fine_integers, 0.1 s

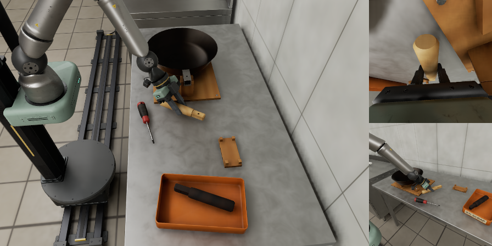R 586 -152 32, 51 -34 -79, 54 84 -1, 32. Base. Camera 519 -885 801, 7 65 -76, 99 -10 0
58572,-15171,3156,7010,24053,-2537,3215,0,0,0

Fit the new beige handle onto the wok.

57992,-15683,5080,5993,24783,-2378,19,-1,22,-1
